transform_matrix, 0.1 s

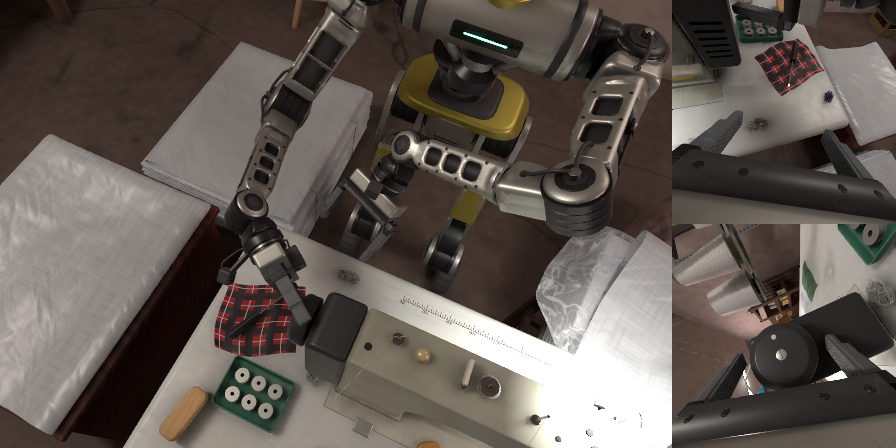R 602 -86 184, 56 82 -13, -22 0 -98, 110. L 392 -103 102, 62 -29 -73, -43 -90 0, 110. Camera 802 13 926, -45 -15 -88, -41 91 5
right matrix: 0.797 -0.218 0.563 0.602 -0.577 -0.004 0.817 -0.086 -0.176 -0.976 -0.129 0.184; gripper: 0.110
left matrix: 0.658 -0.428 0.620 0.392 -0.312 -0.904 -0.293 -0.103 0.685 -0.001 -0.728 0.102; gripper: 0.110

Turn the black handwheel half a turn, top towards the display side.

right matrix: 0.710 -0.493 0.502 0.601 -0.574 0.006 0.819 -0.086 -0.407 -0.870 -0.279 0.184
left matrix: 0.659 -0.427 0.620 0.392 -0.312 -0.904 -0.291 -0.103 0.685 -0.002 -0.729 0.101
